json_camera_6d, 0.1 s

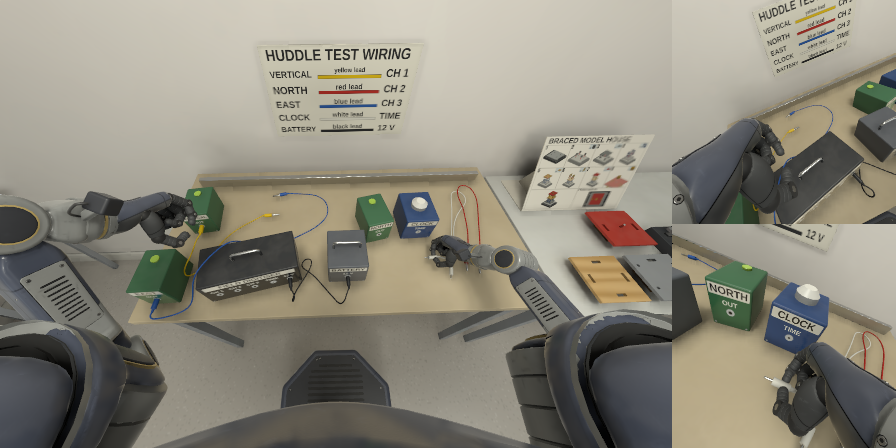R 316 112 731, -34 57 75, -8 -81 58, 0, tips 18 36 106, 19 56 108, 6 44 63, -10 42 56, -22 42 51. L -303 16 472, 35 54 77, 2 81 -58, 9, tips 18 -30 106, 18 -64 108, 6 -43 74, -10 -40 66, -22 -39 60. Base. Camera 700, 0 -58 -81
{"right": {"position": [0.316, 0.112, 0.731], "rotation": [-0.938, -0.140, -0.316, -0.076, -0.808, 0.584], "gripper": 0.000, "thumb": [0.018, 0.036, 0.106], "index": [0.019, 0.056, 0.108], "middle": [0.006, 0.044, 0.063], "ring": [-0.010, 0.042, 0.056], "little": [-0.022, 0.042, 0.051]}, "left": {"position": [-0.303, 0.016, 0.472], "rotation": [0.938, -0.215, -0.272, 0.018, 0.813, -0.581], "gripper": 0.009, "thumb": [0.018, -0.030, 0.106], "index": [0.018, -0.064, 0.108], "middle": [0.006, -0.043, 0.074], "ring": [-0.010, -0.040, 0.066], "little": [-0.022, -0.039, 0.060]}, "base": [0.000, 0.000, 0.000]}

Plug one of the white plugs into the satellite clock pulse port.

{"right": {"position": [0.312, 0.111, 0.730], "rotation": [-0.927, -0.327, -0.182, 0.167, -0.798, 0.578], "gripper": 0.001, "thumb": [0.021, 0.054, 0.095], "index": [0.022, 0.041, 0.097], "middle": [0.006, 0.045, 0.063], "ring": [-0.010, 0.043, 0.056], "little": [-0.021, 0.042, 0.051]}, "left": {"position": [-0.303, 0.016, 0.472], "rotation": [0.938, -0.216, -0.273, 0.018, 0.814, -0.581], "gripper": 0.009, "thumb": [0.018, -0.030, 0.106], "index": [0.017, -0.064, 0.108], "middle": [0.006, -0.044, 0.073], "ring": [-0.010, -0.040, 0.066], "little": [-0.021, -0.039, 0.059]}, "base": [0.000, 0.000, 0.000]}
